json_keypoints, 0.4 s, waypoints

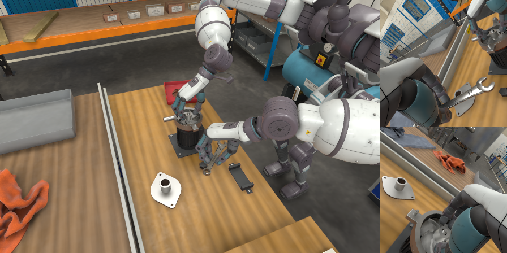R 787 1 878, 5 -2 -100, 100 8 5, 39, tips 20 28 152, 30 88 155, 5 88 154. L 818 300 942, 21 3 -98, -70 70 -13, 10, tips 22 -43 153, 30 -73 154, 6 -74 154. Base. Camera 1071 723 1528, -27 -68 -68, -93 36 2
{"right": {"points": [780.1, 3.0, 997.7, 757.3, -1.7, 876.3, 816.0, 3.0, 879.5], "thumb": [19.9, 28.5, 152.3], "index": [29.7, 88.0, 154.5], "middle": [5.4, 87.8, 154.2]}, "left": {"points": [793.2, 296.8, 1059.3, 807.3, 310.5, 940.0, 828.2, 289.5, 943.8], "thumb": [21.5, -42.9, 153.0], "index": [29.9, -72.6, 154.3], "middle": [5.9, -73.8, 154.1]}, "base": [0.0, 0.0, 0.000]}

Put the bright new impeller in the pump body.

{"right": {"points": [779.1, -2.9, 1032.1, 757.1, -8.8, 910.9, 813.2, -1.2, 913.6], "thumb": [21.2, 28.4, 152.8], "index": [29.7, 83.9, 154.6], "middle": [5.3, 84.3, 154.2]}, "left": {"points": [792.9, 297.0, 1059.8, 810.5, 307.2, 941.1, 824.4, 293.1, 943.6], "thumb": [24.2, -61.0, 147.2], "index": [29.5, -60.5, 149.9], "middle": [6.1, -68.9, 152.2]}, "base": [-0.1, 0.0, 0.000]}
